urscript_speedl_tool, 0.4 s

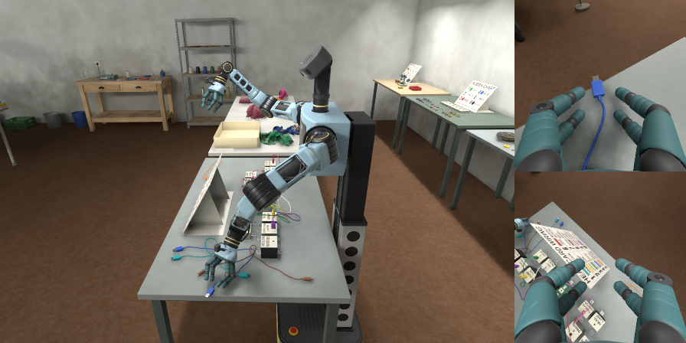R -258 385 1611, -42 83 -38, -68 0 73, 40, tips 19 -28 131, 19 28 131, -19 28 131, -19 -28 131. L -173 858 878, -40 71 -58, -82 0 57, 40, tips 19 28 131, 19 -28 131, -19 -30 131, -19 28 131. Base. Camera 888, -1 43 90, 100 2 0

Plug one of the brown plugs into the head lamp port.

speedl(in_tool([0.000, 0.000, 0.000, 0.00, 0.00, 0.00]), a=5) # right
rq_move(163) # right
set_thumb([0.000, 0.000, 0.000]) # right
set_index([0.000, 0.000, 0.000]) # right
set_middle([0.000, 0.000, 0.000]) # right
set_ring([0.000, 0.000, 0.000]) # right
speedl(in_tool([0.066, -0.002, -0.068, 0.00, 0.00, 0.00]), a=5) # left
rq_move(163) # left
set_thumb([0.000, 0.000, 0.000]) # left
set_index([0.000, 0.000, 0.000]) # left
set_middle([0.000, 0.006, 0.000]) # left
set_ring([0.000, 0.000, 0.000]) # left
set_base([0.000, 0.000, 0.000])
